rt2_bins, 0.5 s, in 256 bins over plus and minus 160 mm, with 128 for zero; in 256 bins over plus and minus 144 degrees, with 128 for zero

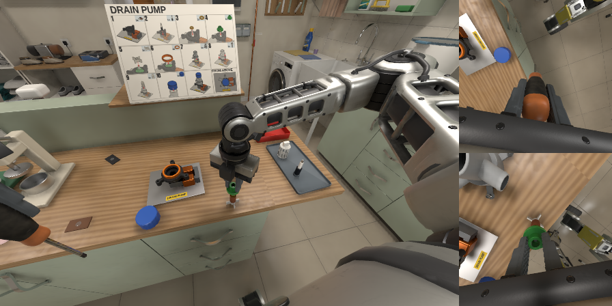R 350 -125 104, 0 0 -100, -75 -66 0, 21. L 280 200 287, -2 -1 -100, -74 67 1, 29. Base. Head -20 44. Camera 117 -28 474, 68 -25 -69, -34 -94 0

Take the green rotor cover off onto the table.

0 131 177 141 128 128 128 255 128 128 128 128 128 128 255 128 128 128 128 128
